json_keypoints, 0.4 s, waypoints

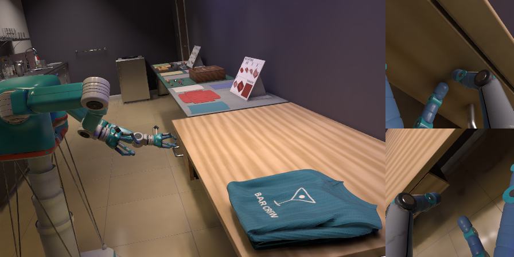R 443 -143 872, 83 2 -55, -55 0 -84, 34, tips 0 -23 123, 93 0 111, 0 24 123, -95 0 110. L 659 317 719, 98 0 -19, 19 1 98, 11, tips 0 13 123, 96 0 108, 0 -12 123, -96 0 109. Base. Camera 500 -1601 1357, 13 95 -29, 98 -17 -11
{"right": {"points": [343.1, -145.3, 938.4, 458.2, -143.5, 895.0, 428.4, -143.4, 849.7], "thumb": [0.0, -23.5, 123.1], "index": [93.1, 0.0, 111.3], "middle": [0.0, 24.1, 123.5], "ring": [-94.9, 0.0, 109.7]}, "left": {"points": [541.3, 317.0, 741.7, 662.2, 317.2, 734.9, 656.3, 316.9, 704.0], "thumb": [0.0, 12.7, 123.1], "index": [95.9, 0.0, 108.5], "middle": [0.0, -12.1, 122.9], "ring": [-96.1, 0.0, 108.7]}, "base": [0.0, 0.0, 0.000]}

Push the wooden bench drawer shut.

{"right": {"points": [343.4, -145.2, 938.3, 458.5, -143.4, 894.9, 428.6, -143.3, 849.5], "thumb": [0.0, -23.6, 123.1], "index": [96.7, 0.0, 107.6], "middle": [0.0, 23.8, 123.4], "ring": [-96.9, 0.0, 107.8]}, "left": {"points": [552.5, 316.9, 741.8, 673.5, 317.0, 735.5, 667.3, 316.7, 703.1], "thumb": [0.0, 14.6, 124.5], "index": [95.7, 0.0, 108.6], "middle": [0.0, -12.3, 122.7], "ring": [-96.5, 0.0, 108.6]}}
